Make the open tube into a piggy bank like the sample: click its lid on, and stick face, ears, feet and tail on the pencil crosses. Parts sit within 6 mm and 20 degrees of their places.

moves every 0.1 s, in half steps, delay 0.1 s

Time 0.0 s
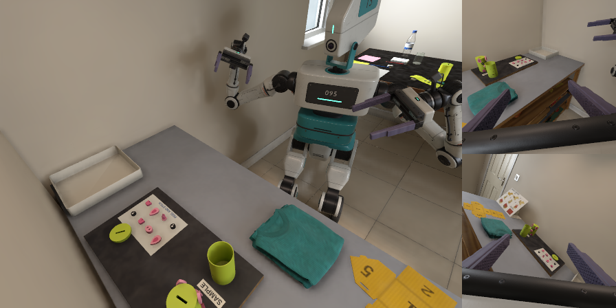C538 R499588491488515402408461505128e498651565 L605605419406534501495483598128e706647424

hold
R500496500 L500496500
R500484500e500484500 L500484500e500484500
R500470500e502470499 L500470500e501470502
R500458500e500458500 L500458500e500458500
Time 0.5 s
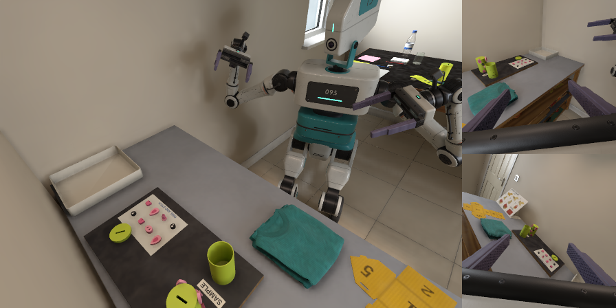C538 R499585491488515402408461505128e498650565 L605602419406534501495483598128e706646424

R500450500e494448502 L500450500e499450496
R500450500e494448502 L500450500e498450494
R500456500e498458501 L500458500e499458498
R500462500e502462499 L500462500e500462503
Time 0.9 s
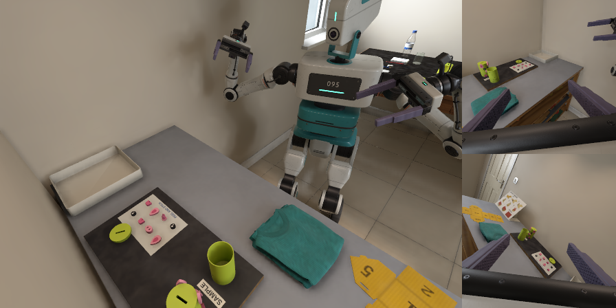C538 R499576491488516402408461505128e497639565 L605593419406534500495484598128e706635423

R500462500e502462499 L500460500e501462502
R500460500e500460500 L500460500e500460500
R500460500e500462500 L500462500e500462500
R500462500e500462500 L500462500e500462500
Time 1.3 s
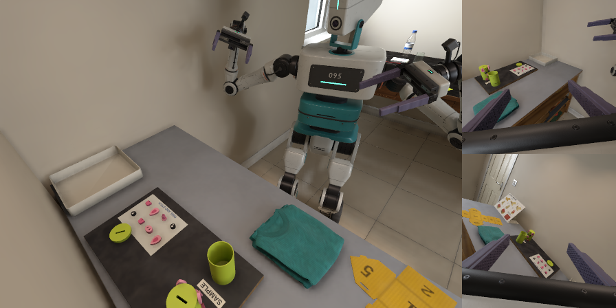C538 R499566491488516402408461505128e497630565 L605583419406534501495484598128e706626423

R500466500e502466499 L500464500e501464502
R500474500e508476497 L500474500e502472506
R500488500e508490497 L500488500e501486509
hold
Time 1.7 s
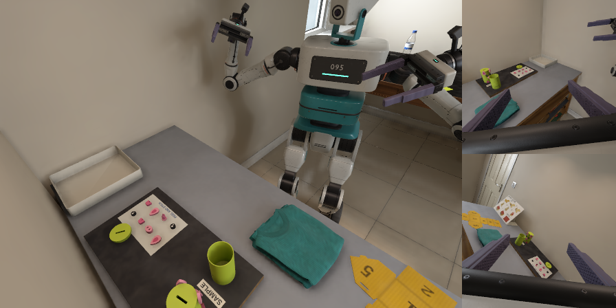C538 R499559491488515402408461505128e498623565 L605576419406534501495483598128e706619423

R500500500
hold
hold
hold
B507500495
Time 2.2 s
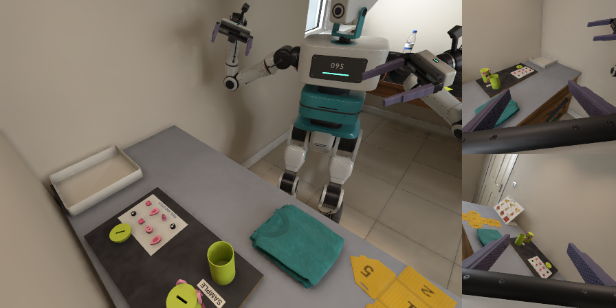C538 R499559491488516402408461505128e498623565 L605576419406534501495483598128e706618424

B521500485
B536499475
B548499467
B554498463
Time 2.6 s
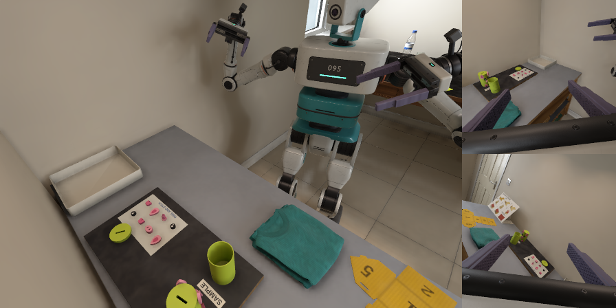C538 R492559488483515403408461510128e496623562 L595576410406534505500484599128e698618413

R500500500 L497500500 B555498462
R498500501 B550498465
B540499472
B527499481
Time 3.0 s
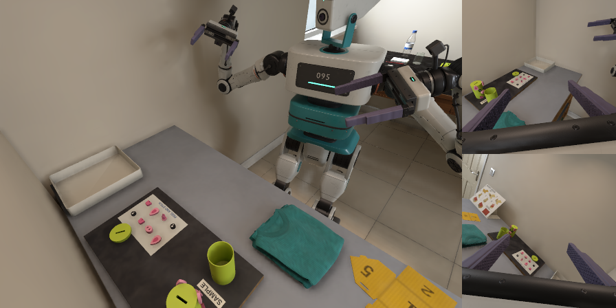C538 R478559482472516405410461520128e490623555 L570577393407534516511483598128e673618384

R504498502 L505498504 B511500492
B501500499
B499500500
B501500499
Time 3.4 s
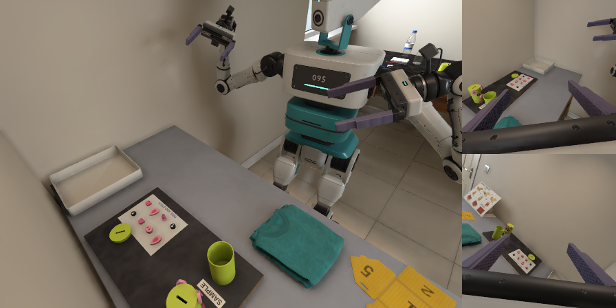C538 R475559481470515406411461522128e488623553 L566576391408534518513484598128e665618376

B503500498
B505500497
B506500496
B506500496
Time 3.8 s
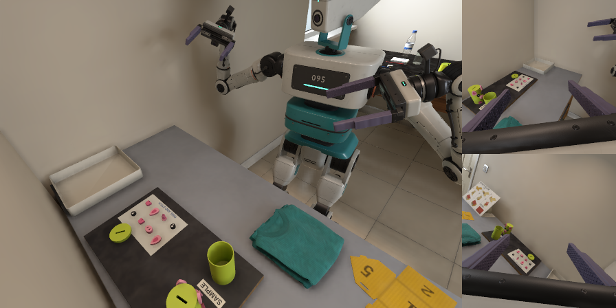C538 R474559481469515406411461523128e488623553 L564576390408534519514484598128e664618375

B507500496
B507500495
B508500494
B508500494
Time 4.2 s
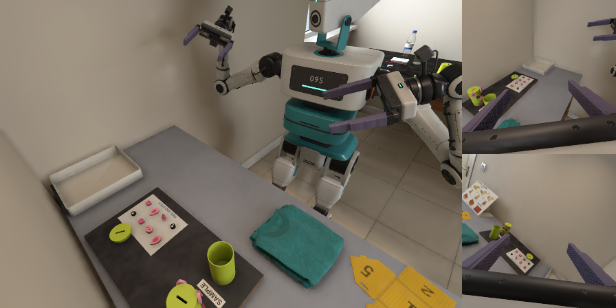C538 R472559480468516407411461524128e487623553 L561576388408534520515483597128e661618372

B509500494
B509500494
B510500493
B510500493
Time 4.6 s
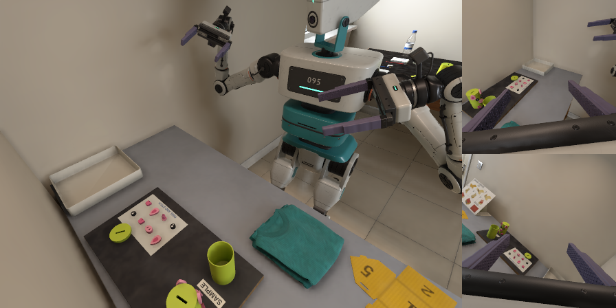C538 R469559479466516407412461526128e486623552 L556576386409534522517483597128e656618368

B511500493
B511500493
B510500492
B510500492
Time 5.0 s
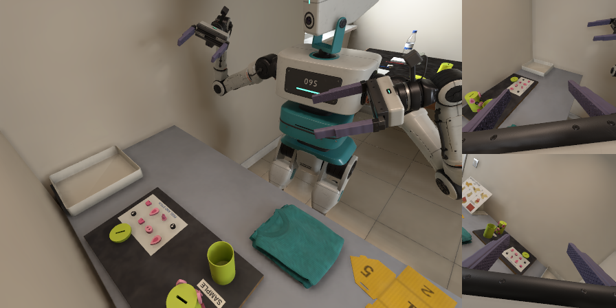C538 R466559478464516408412461528128e484623550 L551576383409534524519483597128e651618363

B511500493
B511500493
B510500493
B509500493
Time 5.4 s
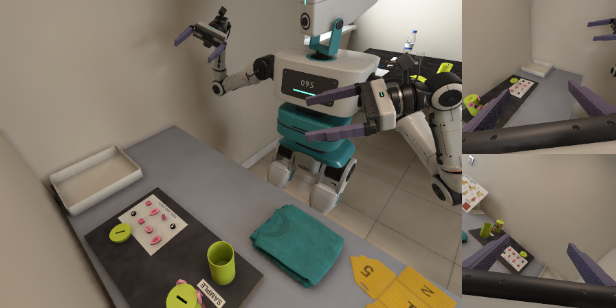C538 R463559478462516409413461530128e483623549 L546576380410534526522483596128e645618358

B509500493
B509500494
B509500495
B508500495
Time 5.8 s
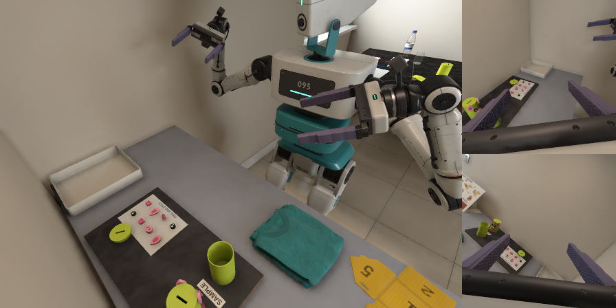C538 R461559477460516410413461532128e482623548 L541576378410534528523483596128e640618354

B507500495
B506500495
B505500496
B505500497
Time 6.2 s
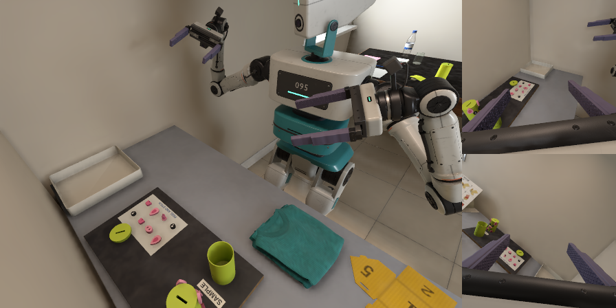C538 R459559477459515410414461533128e481623548 L538576377411534529525483595128e636618351

B504500497
B503500498
B502500499
hold
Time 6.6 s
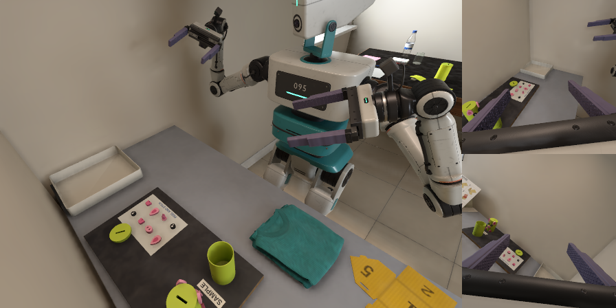C538 R458559477458515411414461533128e480623547 L536576376411534530526483595128e634618349

hold
hold
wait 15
R493508490500502500464 L500510493502498499467
R486518478500502497500 L500522480504498495500
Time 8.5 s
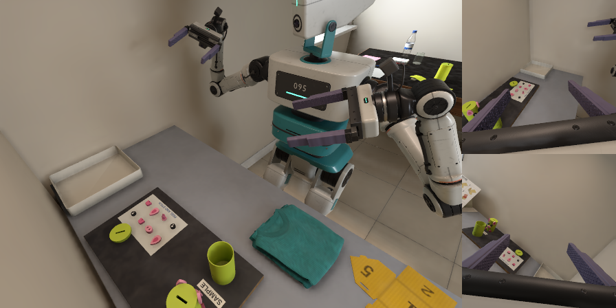C538 R457559476458515411414461534128e480623547 L536577376411534530525483595128e633618349

R476528460501504494500 L500538466507496493500
R467540447503508493500 L499554454509492489500
R457552433503510493500 L500570441512490486500
R450562420501510492500 L500580431514488485500
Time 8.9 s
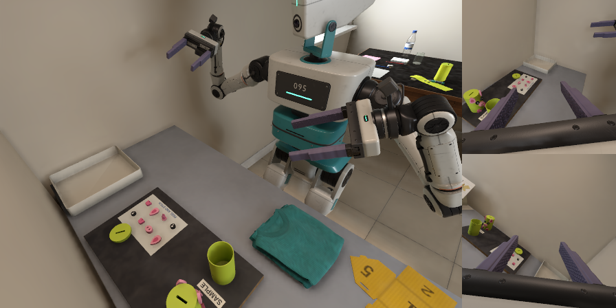C538 R451566467455518413414464537092e482626547 L536586367412539528520476595095e637622351

R447566413502512489500 L499586424514488482500
R445568414502514489500 L501586423514486482500
R447568413501514492500 L504588423513486483500e508516514
R448568414500514490500 L502586424513486483500
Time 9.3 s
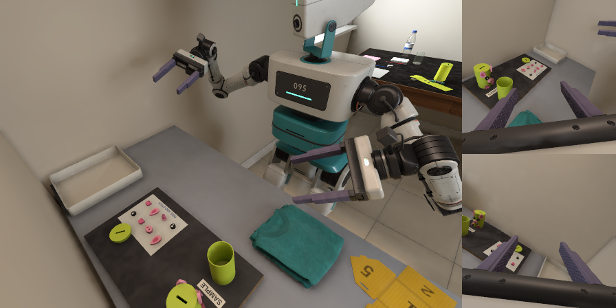C538 R439581448449523417415470544092e483626548 L536605351415546525507464593095e642626356

R454562422500512490500e468446503 L501578433511486485500
R461552432501512492500e461428504 L504566440509488486500
R466548439501512492500e457426494 L503560446509488489500
R466546446500510493500e462462471 L503554449507488490500
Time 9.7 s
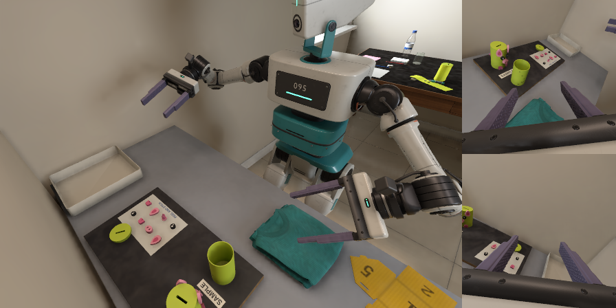C538 R430594431443528423418476552092e476614549 L536622336418554522495456589095e642628357

R465544451500510493500e469522443 L503550456507490490500
R468542449500510493500e474554423 L503546456507490490500
R463550435501514492500 L502548454507490490500
R458564422502516489500 L503550453506490491500
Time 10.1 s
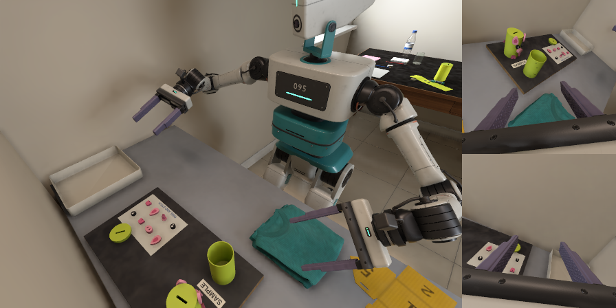C538 R422604420439531428421480558092e469615538 L537633326421558519484451586095e640629357

R457572413501518487500 L503542463505492494500
R460574413499520488500 L502526476504494495500
R473558428499516491500e486494429 L501512487
R482542451501512494500e456426480
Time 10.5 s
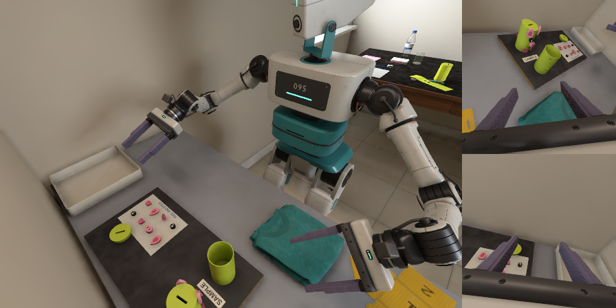C538 R413620401433538436428487568092e467629512 L537641319423562517478449583095e638629356

R481532470501512494500e448400493
R480534472500510493500e459410485
R482534471500510493500e473428473
R482544461499514491500e481440447 L500500500
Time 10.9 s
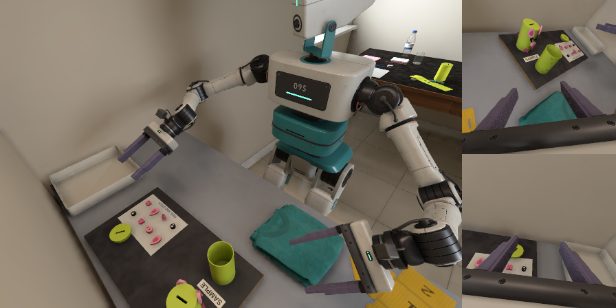C538 R410626393429540442433489573092e458612507 L537641319423562517477449583095e638629356

R480556445500518490500e492458417
R480566435500522490500e507486397
R487574428501528487500e526508378
R495580427499532486500e541506365
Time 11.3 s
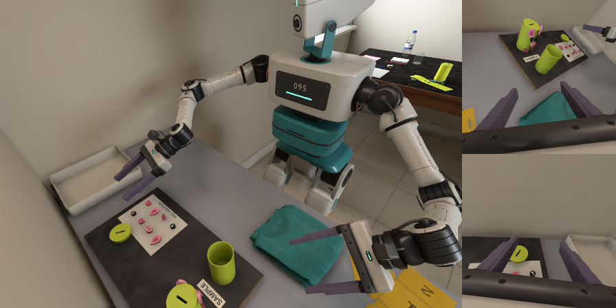C538 R405639380424545453445494584092e456603490 L537641319423562517477449583095e638629356

R503572436498532487500e549496373
R508556453497526490500e550494398
R511540470500518493500e542496425
R510526483499512496500
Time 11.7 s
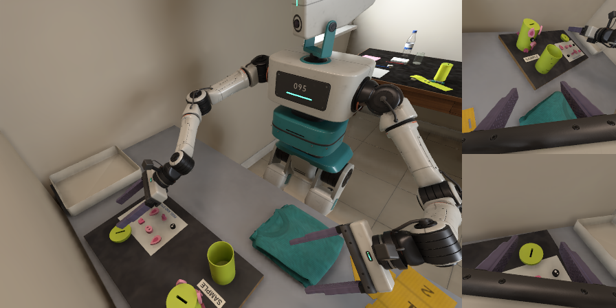C538 R405653367420551470464499593092e466603463 L537641319423562517477449583095e638629356

hold
R503506498
hold
hold
R495510496502500499500
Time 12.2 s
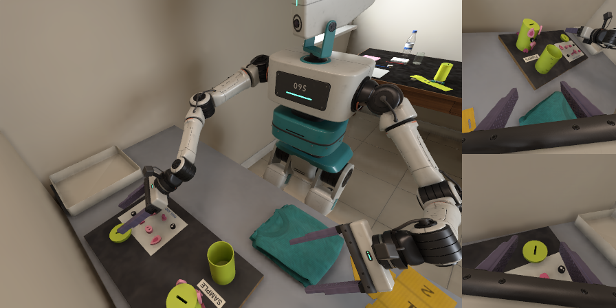C538 R406655366419552472468500595092e470603457 L537641319423562517477449583095e638629356

R485522493e514500482
R479534488e523502474
R478540486e531508468
R485538489e531510471
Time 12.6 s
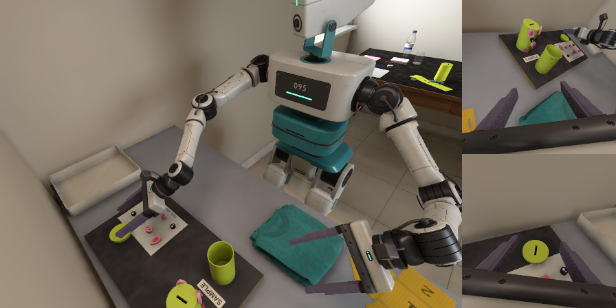C538 R403658365419553473468500595092e473604453 L537641319423562517477449583095e638629356

R491532494e525508477
R496526498e520508483
R499522498499500498469e515508489
R500514500
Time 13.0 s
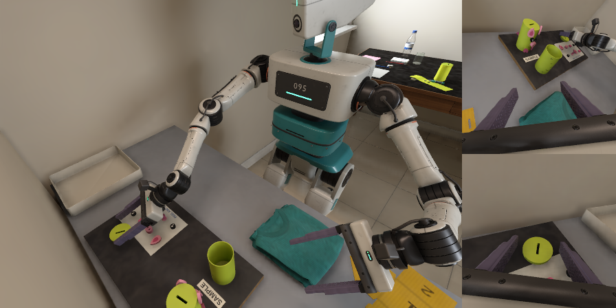C538 R400667363419552473468500595092e479606448 L537641319423562517477449583095e638629356

hold
hold
hold
hold
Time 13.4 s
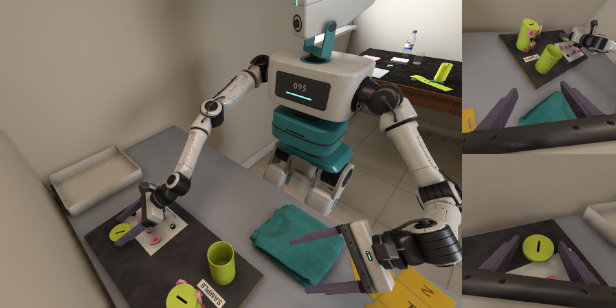C538 R400668363420553473468500595076e480607447 L537641319423562517477449583095e638629356

hold
hold
R500496500
R500484500
R502470499500498500500e480472507
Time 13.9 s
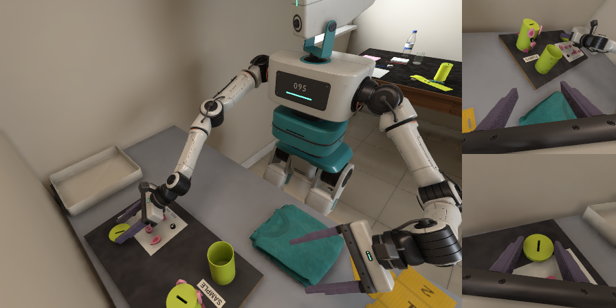C538 R400668363420553473468500595067e479607447 L537641319423562517477449583095e638629356

R511452492500492500500e466452522
R525434487500484500500
R550430477502468499500
R571430466502454499500
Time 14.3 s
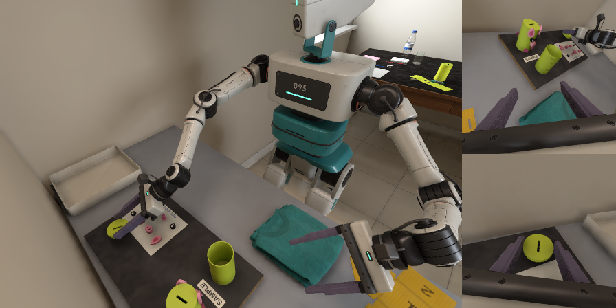C538 R403658361421552468462500593067e472597452 L537641319423562517477449583095e638629356

R582434460500448500500
R588436459500446500500
R591442459500444500500
R591450459499444498500
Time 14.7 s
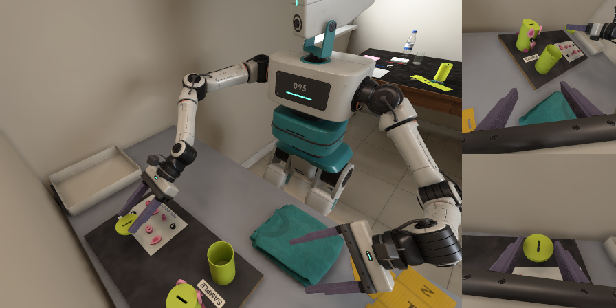C538 R420643353438553442431500573067e463586464 L537641319423562517478449583095e638629356

R591460462499444498500
R592468463500446500500
R587478467500448500500
R584488469499450498500
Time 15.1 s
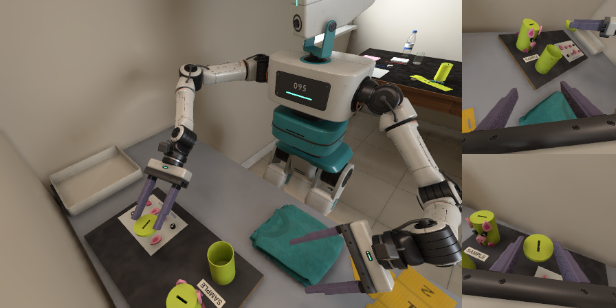C538 R440634345467553422408500539067e460580470 L537641319423562517477449583095e638629356

R573492475499458498500e511470485
R559494480500466500500e507496485
R553498481501468502500e500530493
R560502481500464500500e496568498
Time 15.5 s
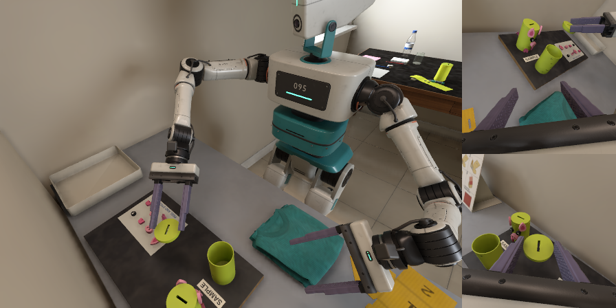C538 R456632339494553415400501508067e462575468 L537641319423562517477449583095e638629356

R574502479500456500500e504586485
R584502476500450500500
R591500476498446501500
R590500477498448501500
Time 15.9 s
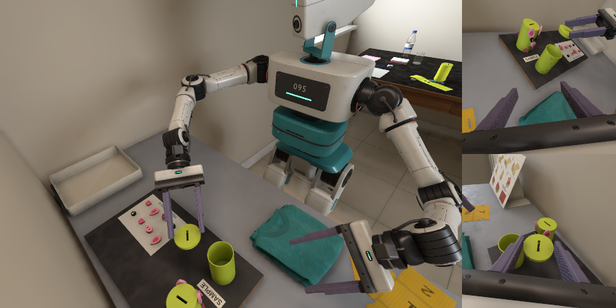C538 R471632334521553418403501476067e463591464 L537641319423562517477449583095e638629356

R579500480497454500500
R563506484498462501500
R537516493498478501500
R516522498500492500500
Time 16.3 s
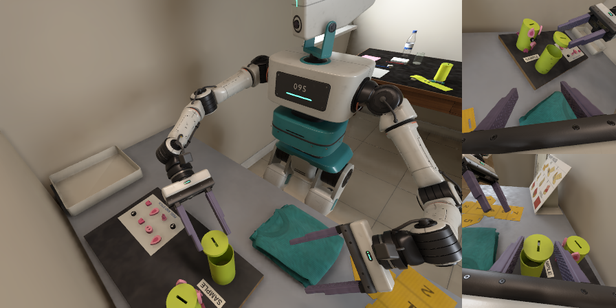C538 R488632329548552429417501444067e474597450 L537641319423562517477449583095e638629356

hold
R499504498
hold
hold
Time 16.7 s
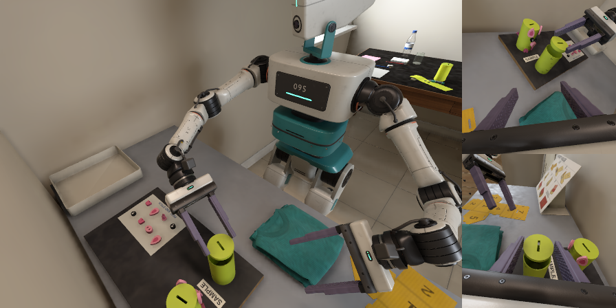C538 R490635329551552431419501441067e476599448 L537641319423562517477449583095e638629356

R496512501
R494524502
R497528502
R497526502
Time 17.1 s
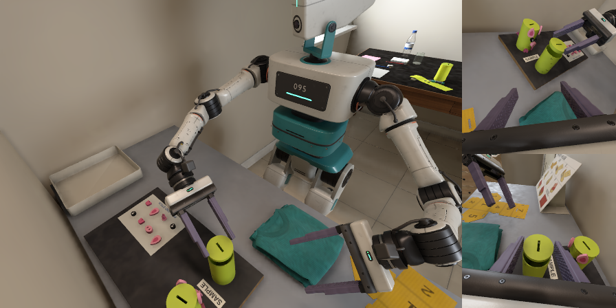C538 R490638329551552431419501441067e477600447 L537641319423562517477449583095e638629356

R498522501
R500518500
R500518500
R499518498
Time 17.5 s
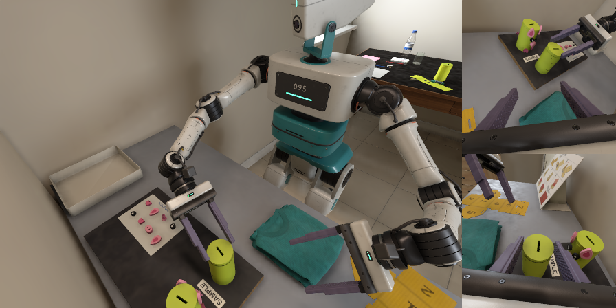C538 R490643329551552431419501441068e477602447 L537641319423562517477449583095e638629356

R497522500
R498528501
hold
R497524500505500504504
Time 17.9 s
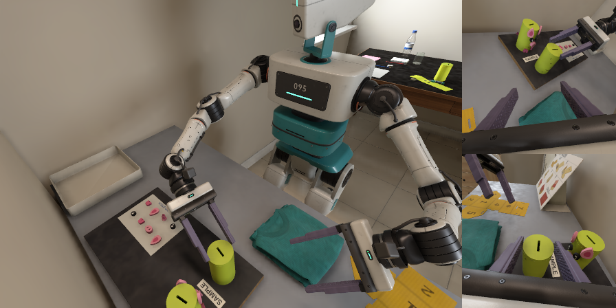C538 R490644329551550430419501441068e478603447 L537641319423562517477449583095e638629356

R497514500
R497504500
R499494498
R500484500
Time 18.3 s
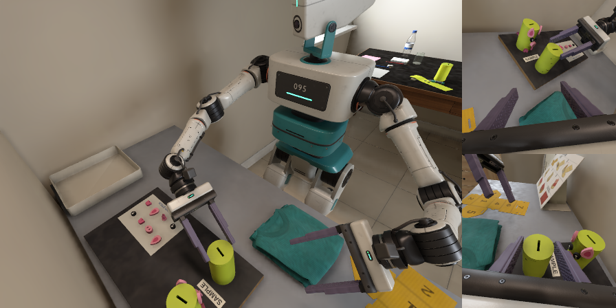C538 R490644329551552431419501441068e478603447 L537641319423562517477449583095e638629356

hold
R498494501
hold
hold
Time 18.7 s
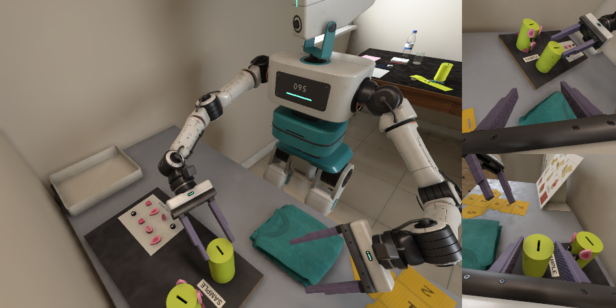C538 R490642329550553432419501441068e477601447 L537641319423562517477449583095e638629356

hold
hold
R502490499
R506480498500502500500
R524480495500510500500
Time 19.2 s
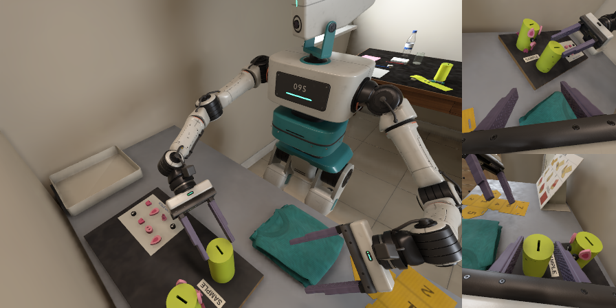C538 R490641329551552432419501441068e477601447 L537641319423562517477449583095e638629356

R543490491500518500500
R555502490500522500500
R553512491499520498500
R534520495499512498500
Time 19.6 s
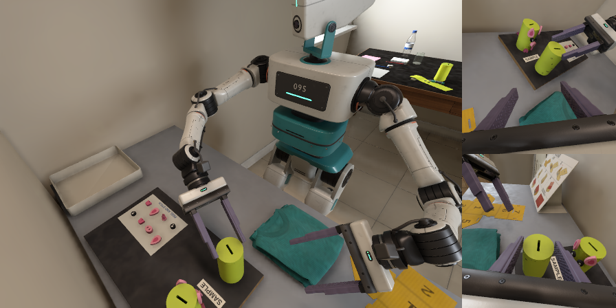C538 R496638328544553427414500449068e472599452 L537641319423562517477449583095e638629356

R512524499
R503522500
R500514500
R500506500
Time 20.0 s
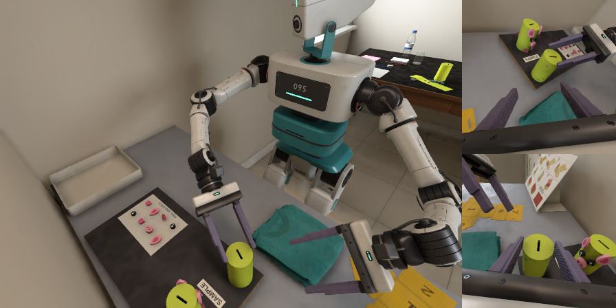C538 R502643327538552424410501456068e472600453 L537641319423562517477449583095e638629356

hold
hold
R500502500500500500516
hold
hold
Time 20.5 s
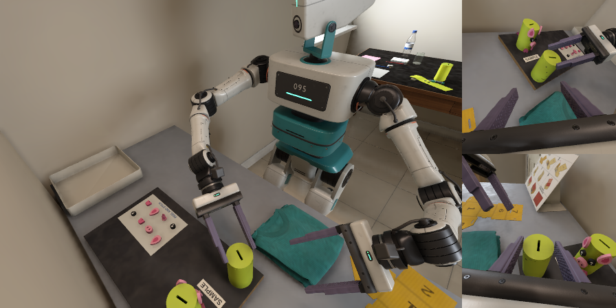C538 R502644327538552423410500456068e472600453 L537641319423562517477449583095e638629356

hold
hold
R500500500
R498494504 L494500502500500497500
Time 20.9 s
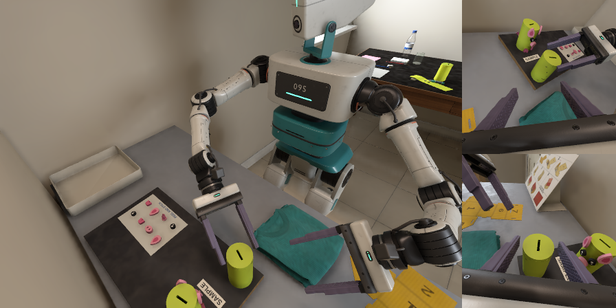C538 R502644327538552424410500456084e472601453 L537641319423562517477449583095e638629356

R493482510 L482500503499500491500
R485468521 L464498508494498482500
R476456532500502500500 L447498511491498470500
R456458542500512500500 L430498516488498459500
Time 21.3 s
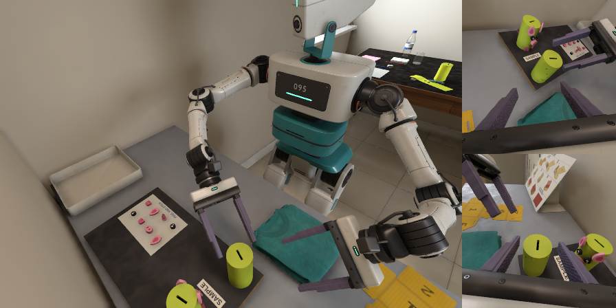C538 R500639330538552423410500456084e469598455 L532641320430570515472454584095e634627353

R429474549502522499500e457446560 L418496517487498451500
R408492554502532499500e459440566 L414494518485498444500
R393504557500538500500 L414490518482498444500
R395510556502538499500 L427490515485498452500
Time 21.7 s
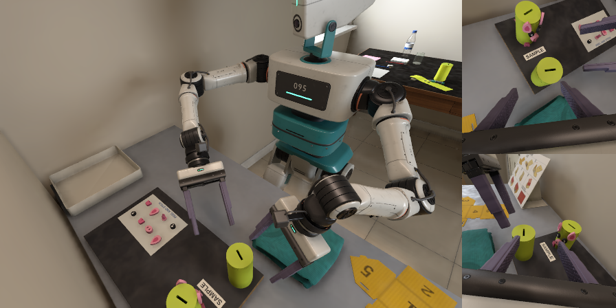C538 R483635341522552418403500475084e461587468 L514640324462592505458477588095e606615346

R406510551502534499500e485458548 L447488511489498464500
R415514546502532499460e483502549 L461492508490498473500
R406520548502536499460e481538556 L470496507493500480500
R392524555500540500460e482552560 L477496506495500486500
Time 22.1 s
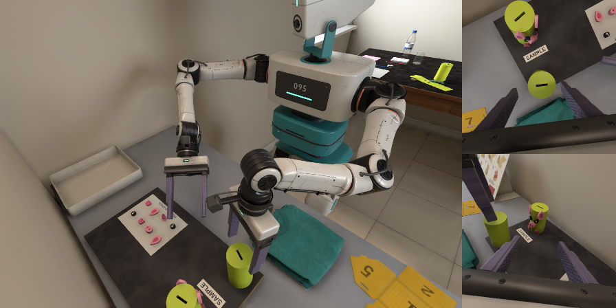C538 R463637353500553415400501500084e456579480 L503638327488599497453497588095e579599351

R387532559501540502460 L488498504497500492500
R388538561501540502471
R392544558500540500500e498544541
R394548559500540500500e501538532
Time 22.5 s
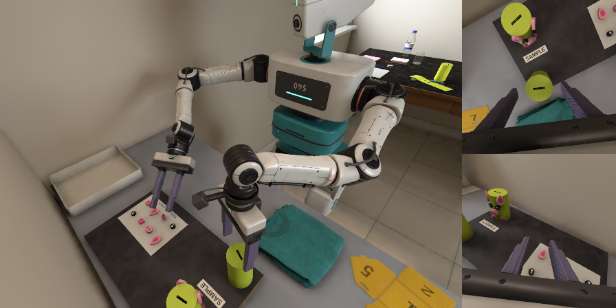C538 R438645366474553419405501531042e454591493 L500638327493600495453501588095e572594355

R396550558500540500500e503540525
R400550557500538500500e504536516
R414544552503532500500
R430536543503526500500
